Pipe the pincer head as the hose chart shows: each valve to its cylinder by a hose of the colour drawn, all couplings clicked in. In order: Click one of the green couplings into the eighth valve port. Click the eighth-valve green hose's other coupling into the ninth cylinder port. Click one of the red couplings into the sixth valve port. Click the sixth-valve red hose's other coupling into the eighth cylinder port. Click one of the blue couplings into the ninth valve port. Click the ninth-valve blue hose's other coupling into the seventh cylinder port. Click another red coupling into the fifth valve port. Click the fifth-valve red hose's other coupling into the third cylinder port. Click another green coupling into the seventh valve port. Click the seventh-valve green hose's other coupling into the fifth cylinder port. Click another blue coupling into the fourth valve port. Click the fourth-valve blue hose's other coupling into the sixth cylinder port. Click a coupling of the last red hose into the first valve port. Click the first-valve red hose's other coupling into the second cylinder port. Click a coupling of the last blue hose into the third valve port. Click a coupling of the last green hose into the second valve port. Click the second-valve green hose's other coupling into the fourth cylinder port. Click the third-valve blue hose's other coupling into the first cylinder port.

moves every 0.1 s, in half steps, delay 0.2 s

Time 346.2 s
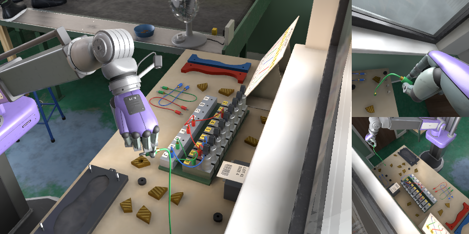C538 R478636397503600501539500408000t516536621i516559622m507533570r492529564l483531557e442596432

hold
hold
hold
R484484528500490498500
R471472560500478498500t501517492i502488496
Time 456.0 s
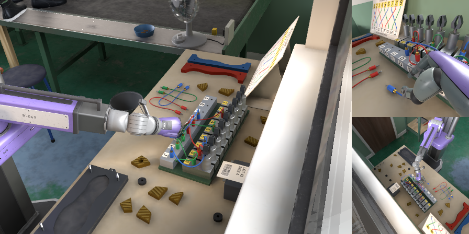C538 R483730535505572569600497496008t515529622i515567623m506536587r492531579l482532571e426693502

R493522539503520495500l501500499
R502524528t500503500i500497499
R502524518t500504499i500495499m500500499r500500499l501500499
R500522510t500501500i500499500m500501500l501500500
R499520502t500501500
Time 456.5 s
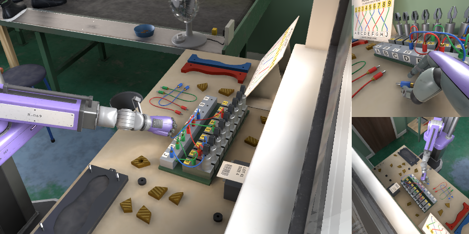C538 R481737545522570568597493475006t515530622i515565622m506536587r492531578l482532571e419700513

R500518500t498501501i500501500
Ri500498500
R500514502t495501501m500499500
Rt495502501i500499500
Ri500497500
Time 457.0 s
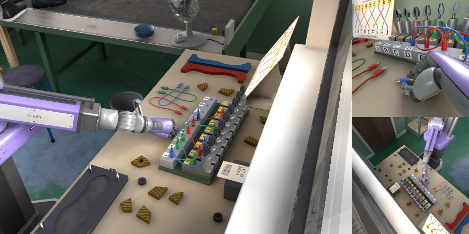C538 R481740545522570568597493476002t520534621i516565623m506537587r492532578l483532570e419701513

Rt494502501i500495499
Rt494502500
Rt494503500
Rt494503500i500498500
Rt494499500i499503500
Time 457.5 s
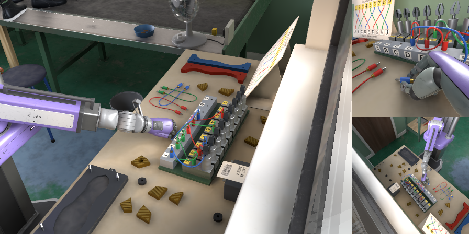C538 R481740545522570568597493476000t521536622i516564623m506536587r492532578l483532570e419701513

Rt495505498i500496499m500500499r500499499l500500499
Rt495512495i501488497m500498496r500499496l500499497
Rt496516494i502484496l501499496
Rm500498496r500499496l501499496
Rm500498496r500499496l501499496
